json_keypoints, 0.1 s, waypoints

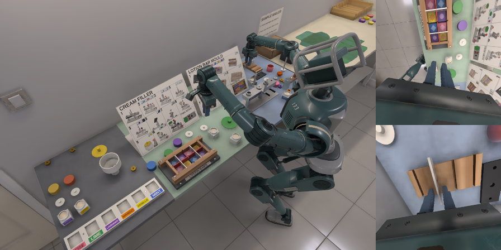R 453 -639 36, 0 0 -100, -85 52 0, 21. L 500 250 310, -1 0 -100, 65 -76 0, 13. Base. Camera 265 981 1056, 28 -62 -73, -93 -37 -5
{"right": {"points": [453.4, -639.4, 155.8, 470.6, -649.7, 35.7, 435.7, -628.4, 35.9]}, "left": {"points": [501.2, 250.9, 429.5, 511.1, 237.9, 309.5, 489.7, 262.9, 309.5]}, "base": [0.0, 0.0, 0.000]}

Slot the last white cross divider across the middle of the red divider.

{"right": {"points": [453.5, -639.5, 156.7, 461.7, -644.4, 36.7, 444.6, -634.0, 36.7]}, "left": {"points": [500.1, 250.2, 428.6, 511.2, 237.7, 308.6, 490.0, 263.0, 308.6]}, "base": [-0.1, 0.6, 0.000]}
